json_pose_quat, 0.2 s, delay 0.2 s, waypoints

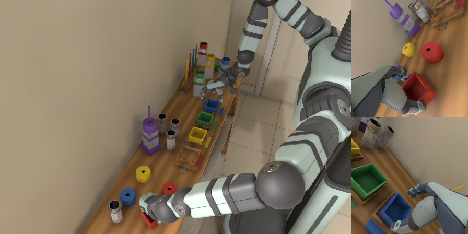R 446 -107 68, 0 2 -100, 100 1 0, 68, tips 12 -1 104, 20 80 106, 5 80 105, -8 34 55. L 464 466 33, 0 1 -100, -85 53 0, 53, tips 13 -6 104, 20 -72 105, 6 -72 105, -8 -35 48. Base. Camera 245 875 875, 26 -69 -68, -93 -37 2
{"right": {"position": [0.446, -0.107, 0.068], "rotation": [0.007, -0.702, -0.712, -0.009], "gripper": 0.068, "thumb": [0.012, -0.001, 0.104], "index": [0.020, 0.080, 0.106], "middle": [0.005, 0.080, 0.105], "ring": [-0.008, 0.034, 0.055]}, "left": {"position": [0.464, 0.466, 0.033], "rotation": [0.004, -0.487, 0.873, 0.004], "gripper": 0.053, "thumb": [0.013, -0.006, 0.104], "index": [0.020, -0.072, 0.105], "middle": [0.006, -0.072, 0.105], "ring": [-0.008, -0.035, 0.048]}, "base": [0.000, 0.000, 0.000]}

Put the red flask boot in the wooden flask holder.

{"right": {"position": [0.492, -0.147, 0.125], "rotation": [-0.001, -0.607, -0.795, -0.002], "gripper": 0.055, "thumb": [0.012, 0.009, 0.105], "index": [0.020, 0.074, 0.106], "middle": [0.005, 0.074, 0.105]}, "left": {"position": [0.463, 0.429, 0.079], "rotation": [0.002, -0.532, 0.847, 0.003], "gripper": 0.039, "thumb": [0.013, -0.019, 0.103], "index": [0.019, -0.064, 0.105], "middle": [0.006, -0.065, 0.104]}, "base": [0.000, 0.001, 0.000]}
